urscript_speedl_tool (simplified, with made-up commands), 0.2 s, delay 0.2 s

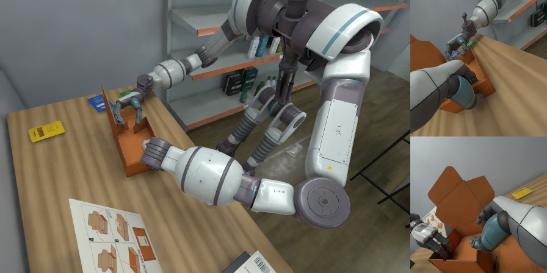R -235 703 697, 35 31 -88, -89 -18 -42, 42, tips 27 29 152, 30 91 154, 7 92 154. L -102 742 512, -1 100 2, 46 2 -89, 4, tips 22 -51 151, 30 -75 152, 6 -75 152. Base. Camera 1562, 10 73 68, 99 -14 0

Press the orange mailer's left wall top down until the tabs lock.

right: speedl(in_tool([0.000, 0.000, 0.000, 0.00, -0.01, -0.01]), a=5)
right: rq_move(155)
right: set_thumb([0.000, 0.000, 0.000])
right: set_index([0.000, 0.000, 0.000])
right: set_middle([0.000, 0.000, 0.000])
left: speedl(in_tool([-0.004, 0.000, 0.011, -0.25, 0.00, 0.01]), a=5)
left: rq_move(255)
left: set_thumb([0.000, 0.000, 0.000])
left: set_index([-0.002, 0.005, 0.001])
left: set_middle([0.000, 0.000, 0.000])
set_base([0.000, 0.000, 0.00])
